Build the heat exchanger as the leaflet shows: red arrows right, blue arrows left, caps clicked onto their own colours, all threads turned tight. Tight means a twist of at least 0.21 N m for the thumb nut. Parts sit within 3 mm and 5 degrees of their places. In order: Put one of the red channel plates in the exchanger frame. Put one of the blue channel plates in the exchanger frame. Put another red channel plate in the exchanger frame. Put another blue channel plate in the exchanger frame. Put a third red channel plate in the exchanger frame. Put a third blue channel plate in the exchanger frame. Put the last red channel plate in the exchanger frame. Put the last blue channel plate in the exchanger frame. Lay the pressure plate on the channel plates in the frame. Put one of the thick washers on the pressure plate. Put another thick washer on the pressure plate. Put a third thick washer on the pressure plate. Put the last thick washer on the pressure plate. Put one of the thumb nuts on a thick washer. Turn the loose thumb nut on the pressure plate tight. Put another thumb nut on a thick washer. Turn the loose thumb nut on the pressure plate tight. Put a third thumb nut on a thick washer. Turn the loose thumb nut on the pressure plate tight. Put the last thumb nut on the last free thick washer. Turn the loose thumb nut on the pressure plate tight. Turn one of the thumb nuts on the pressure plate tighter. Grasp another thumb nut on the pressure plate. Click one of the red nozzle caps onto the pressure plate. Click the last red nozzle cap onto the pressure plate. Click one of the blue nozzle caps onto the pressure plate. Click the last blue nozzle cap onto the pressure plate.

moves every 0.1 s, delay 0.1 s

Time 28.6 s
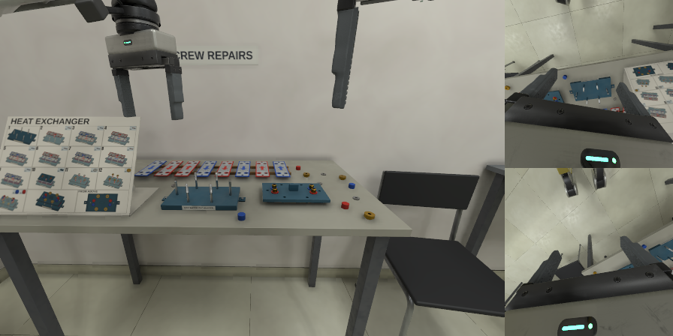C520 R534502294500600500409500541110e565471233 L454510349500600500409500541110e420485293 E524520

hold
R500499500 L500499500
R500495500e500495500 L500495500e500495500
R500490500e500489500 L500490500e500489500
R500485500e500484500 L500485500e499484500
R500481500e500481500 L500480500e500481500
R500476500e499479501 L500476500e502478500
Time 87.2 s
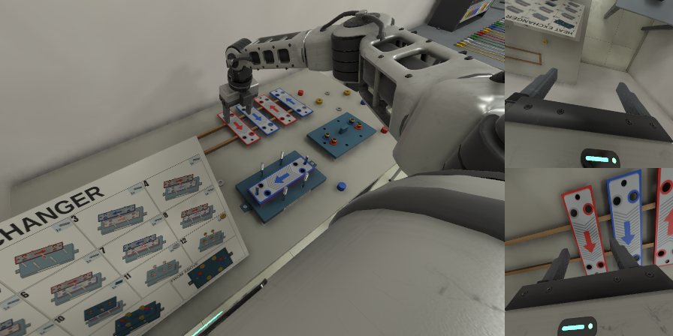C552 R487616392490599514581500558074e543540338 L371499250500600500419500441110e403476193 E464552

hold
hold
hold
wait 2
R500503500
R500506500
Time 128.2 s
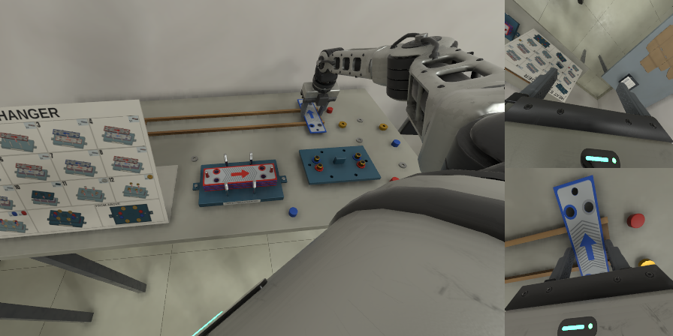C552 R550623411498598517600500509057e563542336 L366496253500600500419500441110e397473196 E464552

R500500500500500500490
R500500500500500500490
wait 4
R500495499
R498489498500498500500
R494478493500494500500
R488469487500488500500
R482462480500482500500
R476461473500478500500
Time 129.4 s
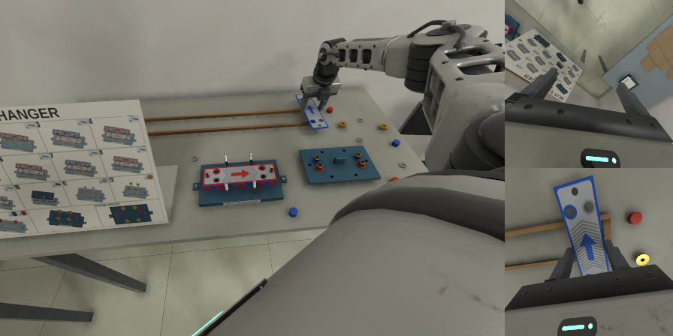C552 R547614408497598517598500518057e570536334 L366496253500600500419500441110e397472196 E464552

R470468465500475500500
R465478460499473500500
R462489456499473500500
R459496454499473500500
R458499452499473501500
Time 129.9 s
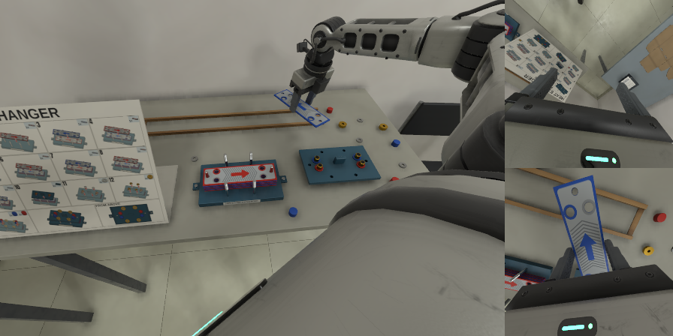C552 R531600389490598514580499560057e582530327 L366496253500600500419500441110e397473196 E464552

R458500451499473501500e500497501
R459501451500473500500
R458500451500473500500
R459501451499473500500
R459500452499474500500
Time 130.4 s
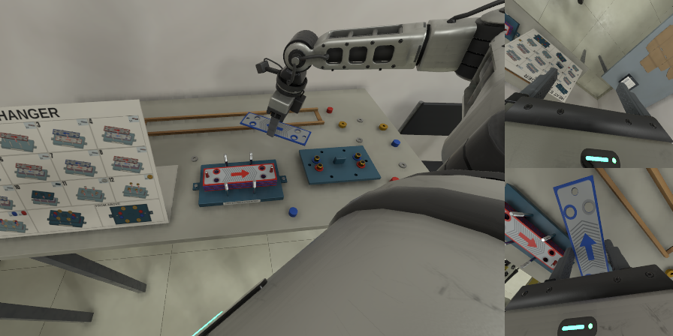C552 R509600363484598508541499591057e580530328 L366496253500600500419500441110e397472196 E464552

R461501453500475500500
R464502456500476500500e474500514
R471505465499480501500
R479506475499486501500
R489507486500493500500
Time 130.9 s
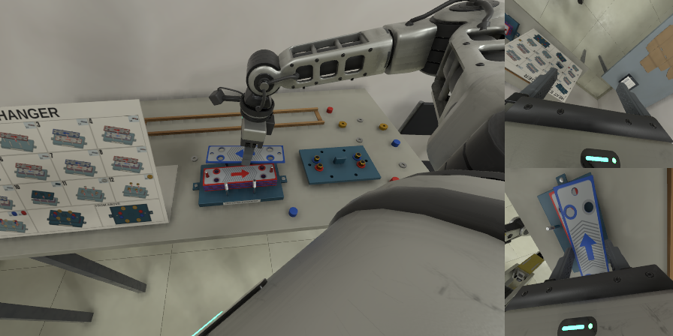C552 R489600340483598500498500600057e569530335 L366496253500600500419500441110e398472197 E464552

R495505494500497500500
R499503498
R500502500
hold
hold
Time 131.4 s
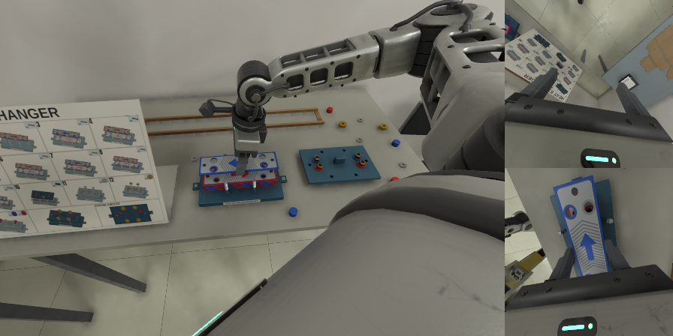C552 R486603336482598498490500600057e566532336 L366496253500600500419500441110e398472196 E464552

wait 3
R500501500
R500502500
R500505500
R500507499
R500509499499500500500
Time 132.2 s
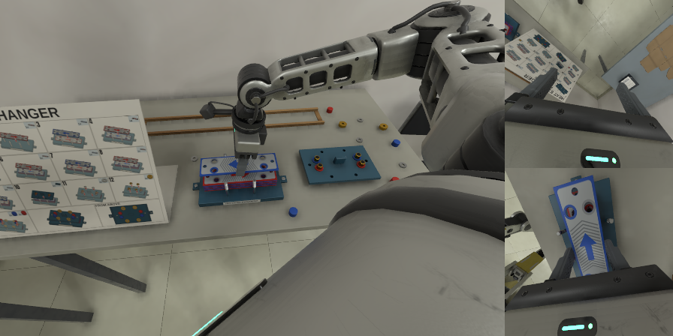C552 R486605336483598498490500600057e566532336 L366496253500600500419500441110e398472197 E464552

R500510500
R500513500
R500514500
R500513500
R500511500
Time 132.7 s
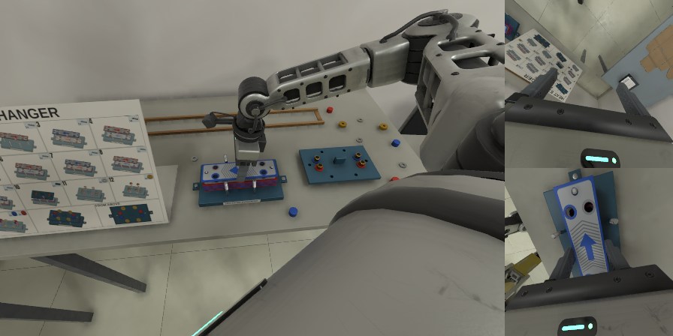C552 R486611336483598497490501600057e564535336 L366496253500600500419500441110e398472196 E464552

R500508500
R500504500
hold
hold
R500500500500500500511
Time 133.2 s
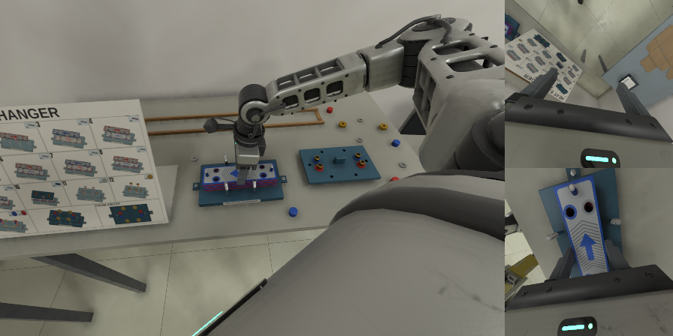C552 R486614336483598497491501600057e564536336 L366496253500600500419500441110e398472197 E464552

hold
hold
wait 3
R500496500
R500489500
R500479500
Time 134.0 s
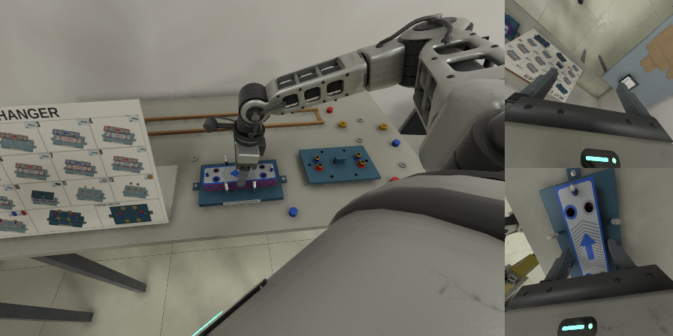C552 R486613336483598497491501600068e564536336 L366496253500600500419500441110e398472196 E464552

R501472500500501500500
R505470502500506500500
R511473503500513499500
R519482505500523498500
R526492506500532498472
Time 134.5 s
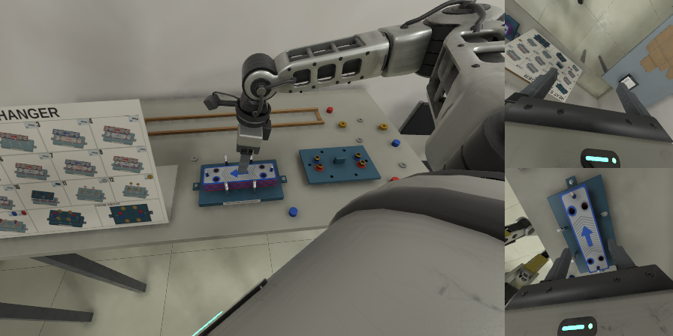C552 R489599337483599500504501600068e568531335 L366496253500600500419500441110e398472197 E464552

R531500507499539498500e523495488
R534503508499542498500
R536504508499543498500
R537505507498544498500
R536505508498544498500
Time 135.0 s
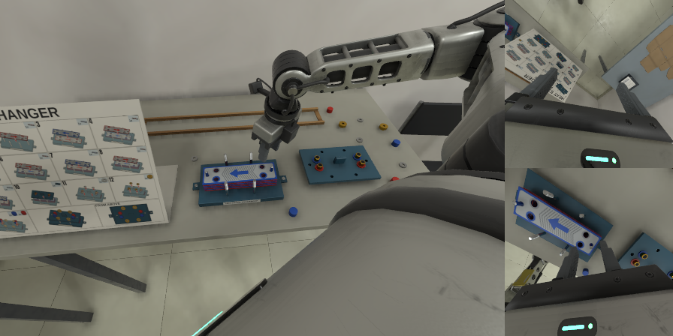C552 R507599341490599509571501571040e581529328 L366496253500600500419500441110e398472197 E464552

R536504507498544498500
R536504507497544499500
R535504507497544499500
R536504506498543499500
R536504506498543500500
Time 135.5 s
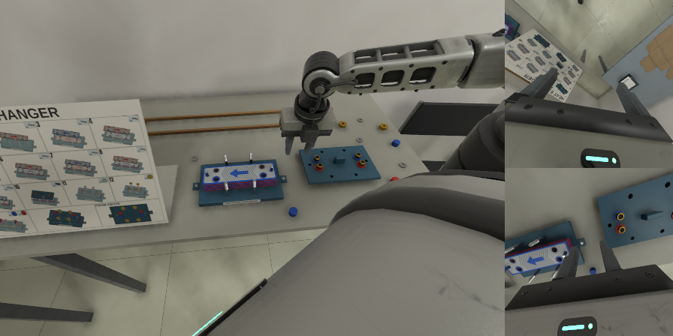C552 R526601345500600508600500497040e592529319 L366496253500600500419500441110e398472197 E464552

R535504506498544501500
R534504506498544501500
R534504506498543501500
R534504506498543502500
R534505506498543502500e511500482 Le500499500
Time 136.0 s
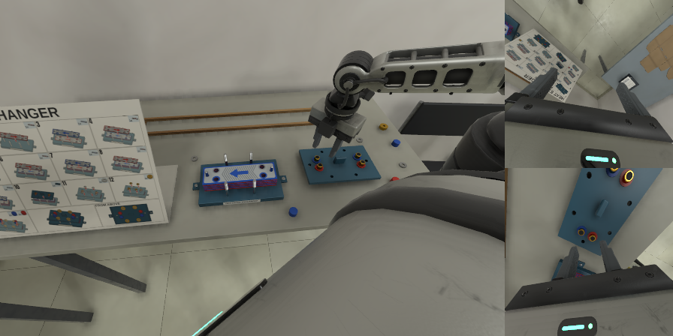C552 R545603348502600503567501425040e600527308 L366496253500600500419500441110e398472197 E464552

R532506506499540502500
R525507505499533501500
R519508503499524501500
R511507503500514501500
R505505501500506500500
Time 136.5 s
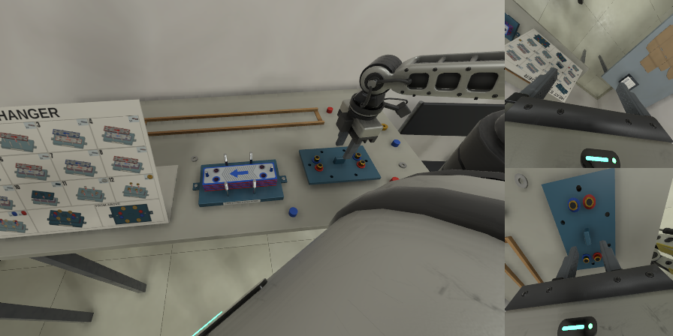C552 R559607350500600500512500401040e604527301 L366496253500600500419500441110e398472196 E464552

R501503501
hold
R500501500500500500500
hold
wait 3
R500502500
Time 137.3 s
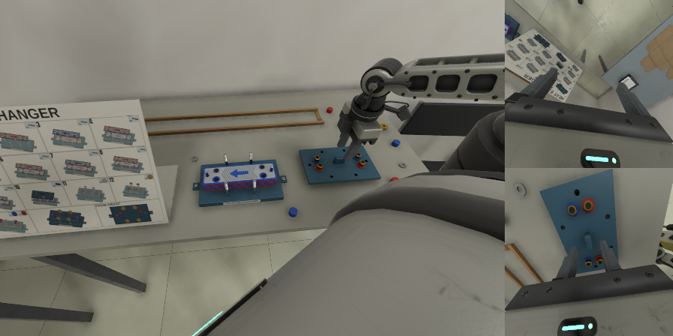C552 R559609351500600500509500400040e604527301 L366496253500600500419500441110e398472196 E464552

R500505500
R500510500
R500515500
R500517500
R500516501
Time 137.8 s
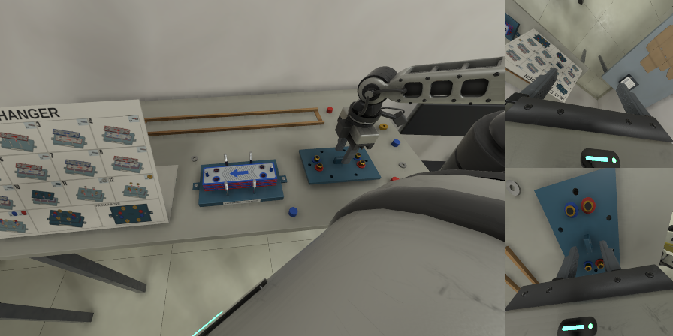C552 R559614351500600500509500400040e604527303 L366496253500600500419500441110e398472196 E464552

R500514500
R500511500
R500507500
R500504500
hold
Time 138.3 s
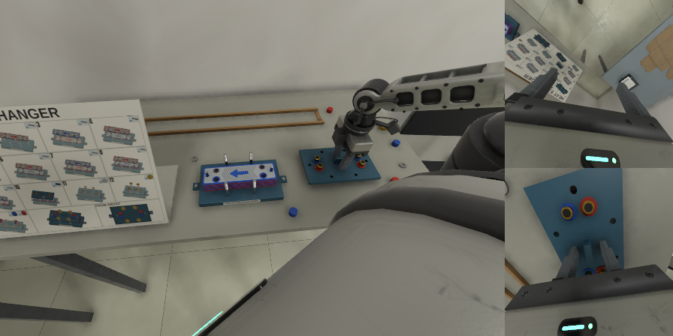C552 R559619351500600500509500400040e602527306 L366496253500600500419500441110e398472196 E464552

hold
R500500500500500500460
hold
hold
hold
hold
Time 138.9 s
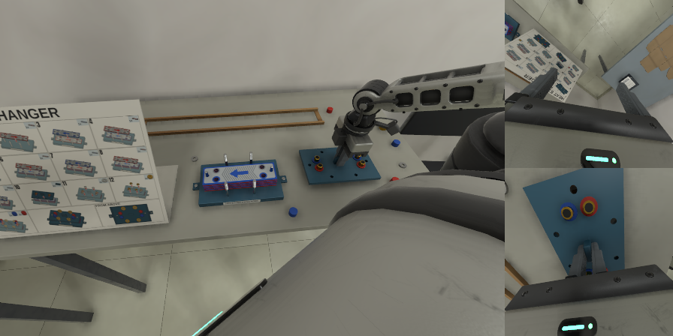C552 R559620351500600500509500400011e602527306 L366496253500600500419500441110e398472196 E464552

hold
R499496500
R498490500500497500500
R494481500501490500500
R489473500501482500500
R483466500500472500500
R478465500500465500500
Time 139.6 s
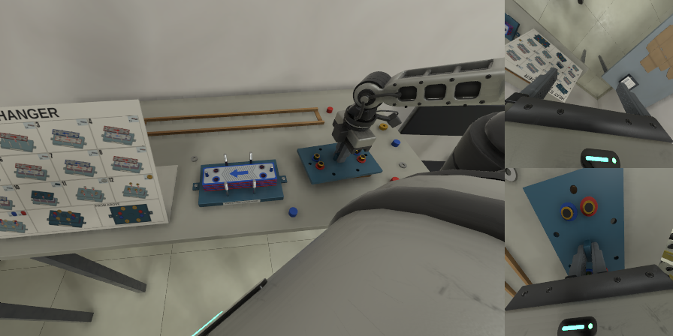C552 R557614350500600500523500403012e602527304 L366496253500600500419500441110e397472196 E464552

R475467499500460500500
R474471498500458500500
R471476499500458501500
R468482499500458501500
R464490498500458500500
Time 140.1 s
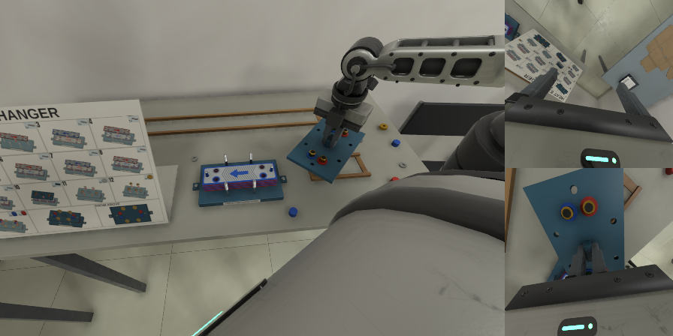C552 R544598350500600500582500443012e600527308 L366496253500600500419500441110e398472196 E464552

R461495498501458500500
R461497498500458500500
R461497498500458500500e475501526 Le500500500
R461498498500458501500e473499525
R460497498501458501500e471498524
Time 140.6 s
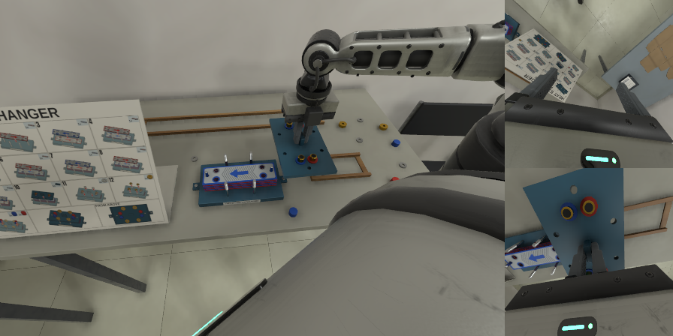C552 R524596349500600499598500519012e589529321 L366496253500600500419500441110e398472196 E464552

R461498497500458500500
R461497498500458500500
R461497497500458500500
R461497498500458501500
R462498498500459501500
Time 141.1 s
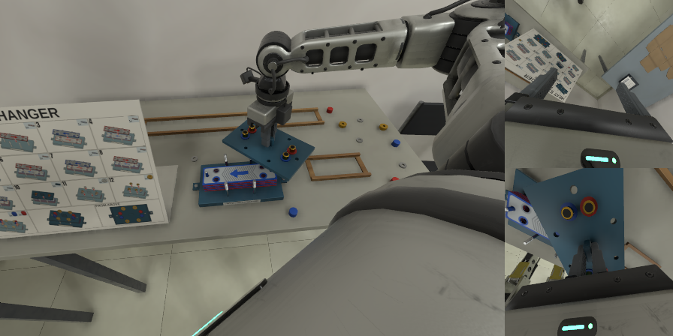C552 R503596348500600500555500584012e572529333 L366496253500600500419500441110e398472196 E464552

R465500498500462500500
R472502498501469500500
R480504499501478501500
R489504499500488501500
R496502500
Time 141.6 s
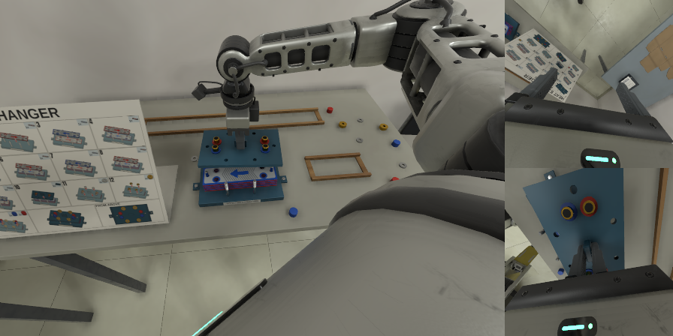C552 R486598347500600500495500600012e557531339 L366496253500600500419500441110e398472196 E464552

R499500500500499500500
R500499499
R500498499e500496500
Re499496501 Le500500500
hold
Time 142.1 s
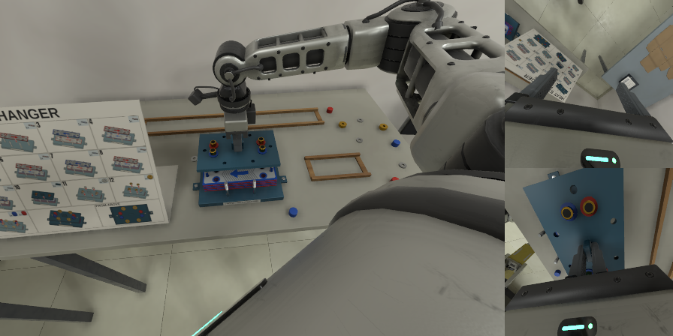C552 R485600347500600500491500600012e556531339 L366496253500600500419500441110e397472196 E464552

hold
hold
hold
R500498496
R501498492
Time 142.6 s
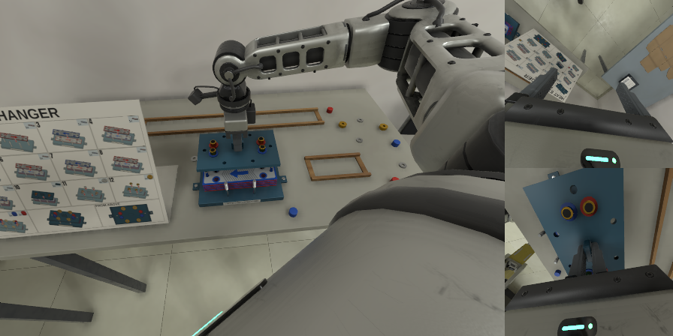C552 R485600347500600500491500600012e555531339 L366496253500600500419500441110e398472196 E464552

R502498484
R502498479
R502500478500499500500
R502502482
R501505489
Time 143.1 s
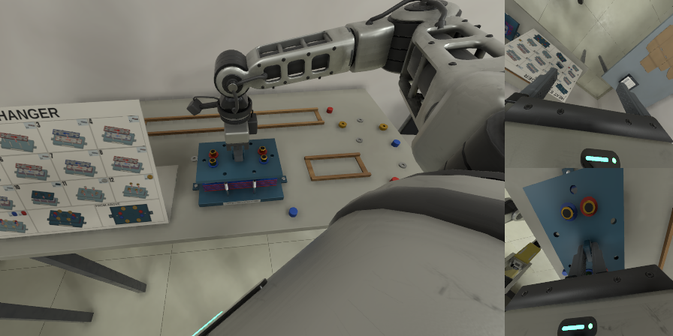C552 R486601338500600500490500600012e557531339 L366496253500600500419500441110e398472196 E464552

R500509495
R500512498
R500514499
R500512500
R500509500
